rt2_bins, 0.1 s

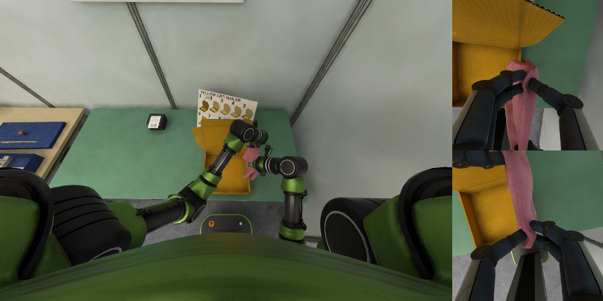R 370 -155 312, 33 0 -95, -16 -99 -6, 2, tips 0 -8 141, 12 11 145, -12 11 144. L 495 -154 312, 28 -10 -96, -1 -100 10, 1, tips 0 7 142, 12 -11 145, -12 -10 145. Base. Head 0 62. Camera 97 -1 993, 47 0 -88, 0 -100 0

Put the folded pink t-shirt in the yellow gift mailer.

0 128 121 123 128 128 128 255 128 128 128 128 128 128 128 128 128 129 121 123 128 128 128 255 128 128 128 128 128 128 128 128 128 128 128 128 128 128
